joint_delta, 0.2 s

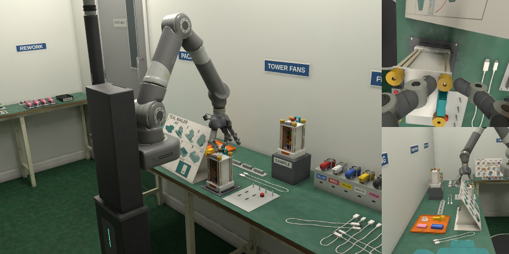R joints -17 28 -11 123 1 35 -15, 500 57 197, 0 0 -100, 100 9 0, 23, tips 0 -25 176, 30 112 167, 0 22 178, -30 108 170. Torso joints 865. Base. Camera -709 -1259 881, 59 75 -31, 78 -63 -4

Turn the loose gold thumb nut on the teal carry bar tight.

R543497547500458497360501t500501500i500509493m500501500r500510493 B500500500
